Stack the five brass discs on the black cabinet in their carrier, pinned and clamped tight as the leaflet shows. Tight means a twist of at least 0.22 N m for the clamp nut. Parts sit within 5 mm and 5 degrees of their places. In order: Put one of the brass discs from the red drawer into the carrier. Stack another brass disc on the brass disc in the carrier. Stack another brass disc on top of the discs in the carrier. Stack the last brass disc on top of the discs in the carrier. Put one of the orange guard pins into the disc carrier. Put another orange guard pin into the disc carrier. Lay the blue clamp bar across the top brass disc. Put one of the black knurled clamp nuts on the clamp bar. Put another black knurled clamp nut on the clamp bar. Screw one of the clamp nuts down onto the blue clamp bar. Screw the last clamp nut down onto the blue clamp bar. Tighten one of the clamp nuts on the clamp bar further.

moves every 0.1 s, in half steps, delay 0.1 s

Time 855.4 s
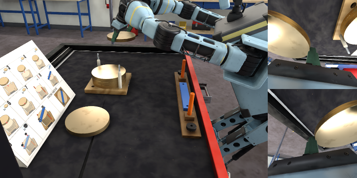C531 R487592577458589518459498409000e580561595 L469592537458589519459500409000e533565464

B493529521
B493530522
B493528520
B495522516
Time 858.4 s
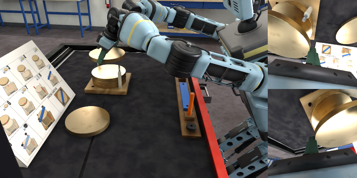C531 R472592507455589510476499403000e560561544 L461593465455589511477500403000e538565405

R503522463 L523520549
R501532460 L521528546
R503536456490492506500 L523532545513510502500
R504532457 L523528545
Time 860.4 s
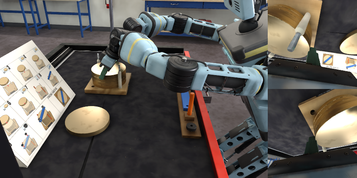C531 R473612508455589511476500403000e559571549 L462613465455589511476500403000e536576401

R499432510 L496434490
R494418501 L493418493
R488426496 L484428486
R471444492500502500500 L465448477500502500500
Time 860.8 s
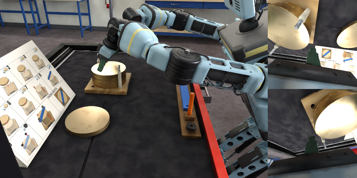C531 R471597509455589511476499403000e559564545 L459598463455589511476501403000e537568404

R458464488 L452468471
R467484488 L461486479
L483492492
R498496501
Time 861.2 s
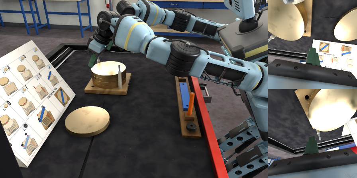C531 R465593507456589511475499403000e558563532 L452594459456589512475501403000e538566411

hold
L499498498
B500502501
B500506503
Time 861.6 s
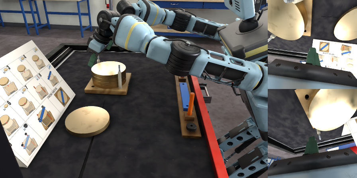C531 R465593507455589511475499403000e558563532 L452593459455589512476500403000e538566410

B500512506
B501518508
B501523510
B500528512
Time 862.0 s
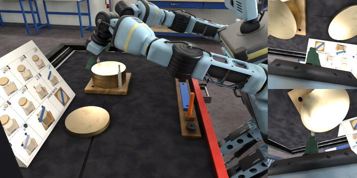C531 R463592496455589510477499403000e555563523 L451593447455589510478500402000e538566401

B500531514
B501533515
B501535516
B500536516
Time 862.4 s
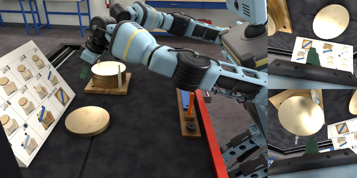C531 R460592476454589508481499402000e551563510 L450593427455589509482500402000e538566387

B500535516
B501533516
B501531515
B500528513
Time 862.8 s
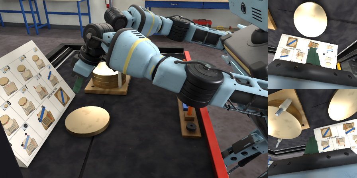C531 R457592449454589506486500401000e546563485 L449593400454589506487501401000e540566362

B500524511
B501520509
B501514506
B500508503
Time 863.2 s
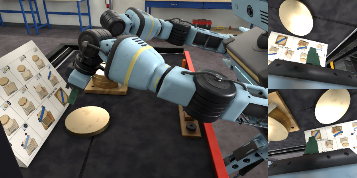C531 R456592436454589505489500401000e544563475 L450593386454589505490501401000e542566353

hold
hold
hold
hold
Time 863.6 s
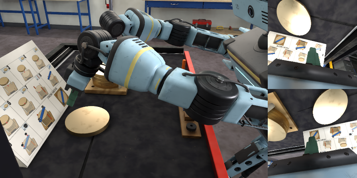C531 R456592435454589504489499401000e544563473 L450593385454589505490500401000e542566350

hold
hold
hold
hold
R501542502 L501542502
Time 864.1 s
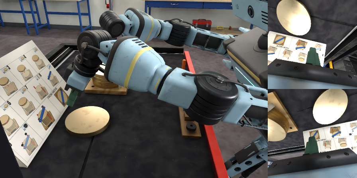C531 R456592435454589504489499401000e544563473 L450593385454589505490500401000e542566350

R501584502 L503584501
R499604503500498500500 L501604502
R501596502 L501594502500498500500
R502584503e495534522 L503582501
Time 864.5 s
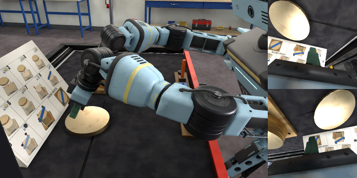C531 R456609435454589504490499401000e541573481 L450610385454589505490500400000e541577343

R502570503e497526514 L503568501
R500546500e496524505 L502546499
R500526500e498516501 L502528499e499508494
R500510500 L500512500
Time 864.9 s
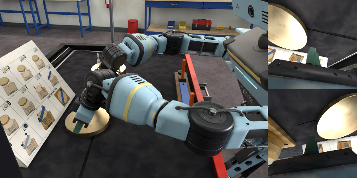C531 R456623435454589504490499401000e541578483 L451623385454589505491500400000e541582341

R500500500
hold
L500500500
hold
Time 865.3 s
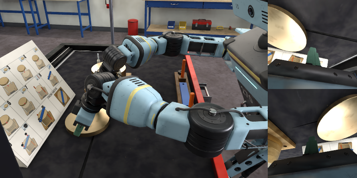C531 R456623435454589504490499401000e541578483 L451624385454589505491501400000e541582341

hold
R501516497 L500516507
R501534495 L501532513500502500500
R500540493502498499500 L501540513
R500534493 L501532509
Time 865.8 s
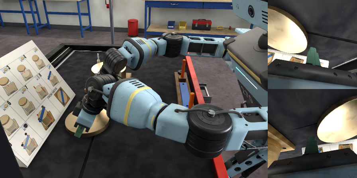C531 R456628435454589504490499401000e540581482 L451628387454589505490500401000e540585342

R501518490500500500500 L501518509
R501504486 L501506513
R503498477496496500500 L505498523503504501500
R506496471493494500500 L507494531507506500500
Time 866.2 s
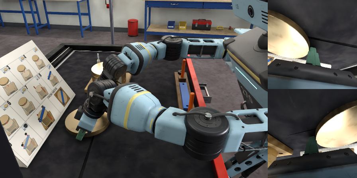C531 R456631433454589504490500400000e540582481 L451632389454589505490500401000e540586343

R508494463491492501500 L511492540510508501500
R511490456 L512486547
R510480454492492502500 L511476549509508504500
R509466453490492504500 L511460552
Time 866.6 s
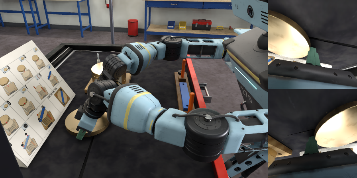C531 R456631432454589503491498400000e540582481 L451632389454589506490501401000e540587342

R510434454e504464491 L512428554512510504500
R512400458489490505500 L517394555
R515378460490488506500 L525374557512508504500
R518376464490486504500 L529370559512506504500e504436514
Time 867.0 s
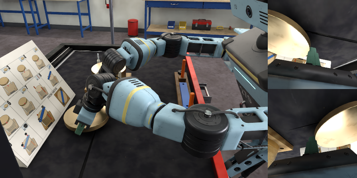C531 R456620433454589503491499400000e541575482 L451621390454589505491501400000e540580343

R517374466489484505500 L529370559512506504500
R518378468489484505500 L530374561512504504500
R520390476491482505500 L541388567512500504500
R524410478491480505500 L546408568510498505500
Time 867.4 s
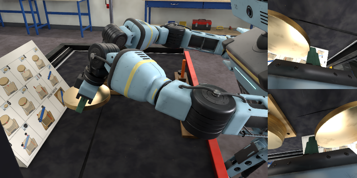C531 R458598436454589501496499400000e543565483 L455599392454589503496501400000e542568346

R521440473490482504500 L536436562
R515464463
L511476545512510504500
hold
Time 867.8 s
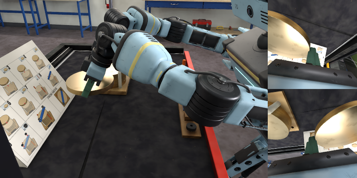C531 R459591439454589499501499400000e543563485 L459592395454589500500500400000e542565348

L514474546
B500497496
B500491488
B500484478
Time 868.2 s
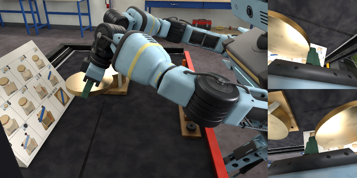C531 R459591440454589499500499400000e544563488 L459592396454589501499501400000e541565350

B500477469
B499471462
B499468458
R512476458490490506500 B499468458
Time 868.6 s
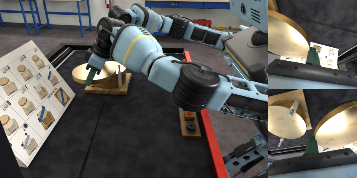C531 R463592469455589504490499400000e553563510 L458593426454589505489500401000e535565373

Re501488495 B499470460
B500474465
B500479471
B500486480
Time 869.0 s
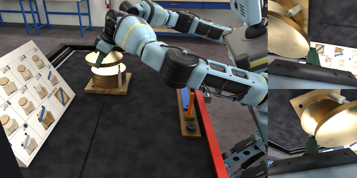C531 R471592503455589509479499402000e565562531 L461592460455589510478500402000e531565397

B500494491
hold
hold
hold
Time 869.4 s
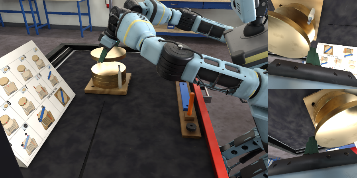C531 R473592509455589510477499403000e566562533 L462592467455589512475500403000e531565400

hold
hold
hold
R501476452
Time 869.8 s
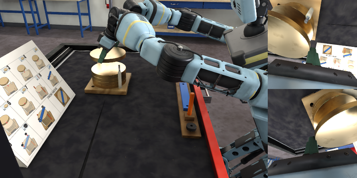C531 R473592509455589510477499403000e566562533 L462593466455589512476500403000e531565400

hold
hold
hold
hold
hold
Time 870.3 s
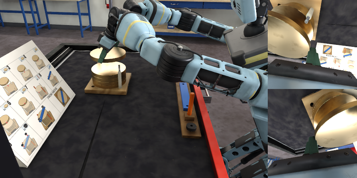C531 R473592509455589510477499403000e566562533 L462593466455589512475500403000e531565400

R500484451 L521482539
R498496450 L520494537
R498512450 L520508537
R499520452 L521516539
R501522452 L522520540
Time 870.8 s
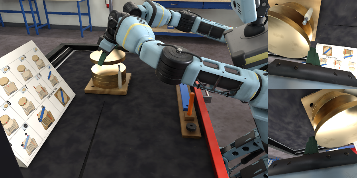C531 R472597508455589510477499403000e566566534 L461598466455589512475500403000e530569398

R502518454 L523516542
R502506454 L525502541
R502490454 L525486541
R502480454 L525476541
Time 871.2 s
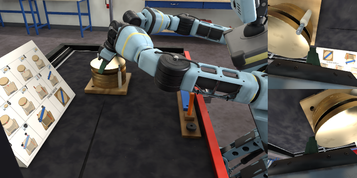C531 R472605508455589510477499403000e566569536 L461606466455589512475500403000e529573397

hold
L523474542
hold
hold
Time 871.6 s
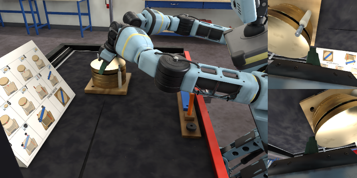C531 R472605508455589510477499403000e566570536 L461606466455589512475500403000e529573397

hold
R502478454 L523476542
R501482455 L523482542
R501488455 L523488542
R502492457491492505500 L524490539510510501500
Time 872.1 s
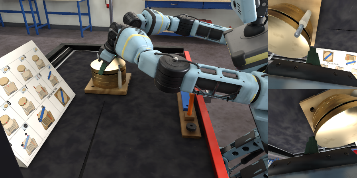C531 R472606508455589510477499403000e566570537 L461607466455589512475500403000e529574396

R503492458 L522490536
R501496464492494502500 L520494532509508499500
R500498474496496500500 L515498524506506499500
R501500486498496501500 L508500514503504498500
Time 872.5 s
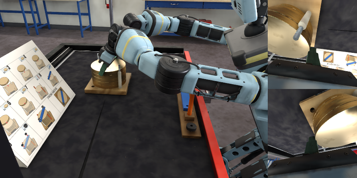C531 R472607508455589510476499403000e565571536 L461608466455589512476500403000e529574397

R501502497498498501500 L504502502502502499500
R502494508499500498500 L500496493502500499500
R504458514e507472500 L499458487e501474495
R512418512e507472500 L504416484e507452496
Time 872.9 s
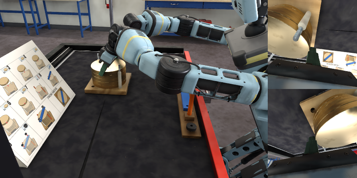C531 R472606509456589511476500403000e566569536 L461607465455589511476500403000e529572396

R542418500e522456524 L532414476e503456470
R570446492500498500510 L560442464499504498510e501474441
R589470485499482498500 L582470457496522490509e502488419
R599494477498466497519 L597494455493544481517
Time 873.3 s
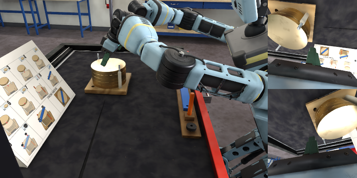C531 R483591509455589510479500402007e572561546 L470592459456589513473500404007e530566385

R603502477500458496500 L600502453489554478500
R605502476500456496510 L602502452486554478509
R606502475499456494500e544510560 L603502449485554479500
R606502475499456494509e545508555 L603502449483556480509
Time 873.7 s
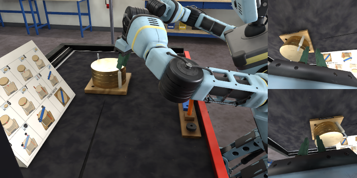C531 R506591504455589496509500400029e582564562 L491592448476595518439500421025e531568370

R606500475499454494500e543506547 L600502448481556481500e516486453
R606502475501454495504e539508542 L600504448478554483508e520476455
R608500477501456495500e538506535 L600500446477554486500e523464458
R608500477501456495500 L600500446477556489500e527458460
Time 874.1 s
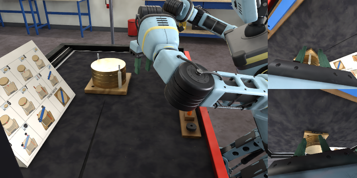C531 R529591499461591483541500409042e591565571 L513592437494599510412499452042e535564360

R608502477500454496500 L598500445476556491500e530452465
R606510478500456496500 L597500443474554492500e529458471
R593526480501460495500 L595502444475554494500e521474478
R577536484502464496500 L592506446475554497500e520476479
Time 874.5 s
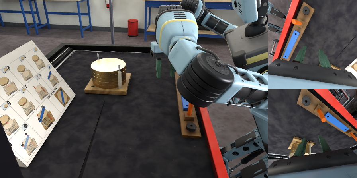C531 R551592495470592473568500427042e598568577 L534592425500600493400499491042e541555353

R551530488501474497500 L580518451477550500500e520474483
R529518494499484498500 L567526457479544501500e514484489
R513508499 L545522470485532502500
R504502500 L526514484491518501500
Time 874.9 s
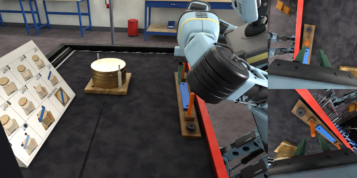C531 R561598493476592469579500439042e600570579 L550596415493597478403499526042e544552350

L510506494
L503502498
hold
hold
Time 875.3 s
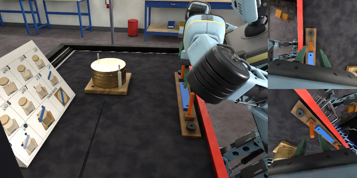C531 R561598493476592469579500439042e600570579 L552597413492597476405500531042e544552350

hold
R499522498500500500497 L499520494500502500497
R498542497497500499492 L500540488497502499492
R498544497 L501546490
R500534500500500500500 L499536498
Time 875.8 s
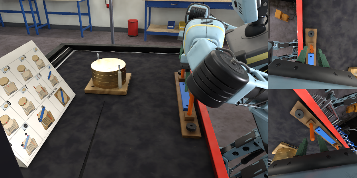C531 R561603492477592468579499439034e600574580 L552603412492597475405500532034e543556349

R502520499 L500520500
hold
hold
R500500500500500500466 L500500500501500502466
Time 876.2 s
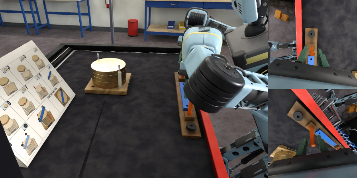C531 R561607492477592468579499439034e600575580 L552607412492597475405501532034e542557349

hold
L500500500500500500500
hold
hold
